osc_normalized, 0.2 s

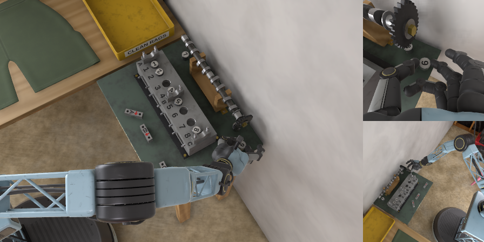R 880 -180 873, 67 32 -67, 39 -92 -5, 24, tips 0 -21 176, 30 60 178, 0 26 180, -30 -25 119. Base. Camera 457 -496 2252, 20 34 -92, 85 -53 -1

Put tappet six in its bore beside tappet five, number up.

[-0.142, -0.058, 0.225, 0.000, 0.000, 0.000, 0.88, 0.000, 0.000, 0.000, 0.000, 0.000, 0.000, 0.000, 0.000, 0.000, 0.000, 0.000, 0.000, 0.000, 0.000, 0.000]
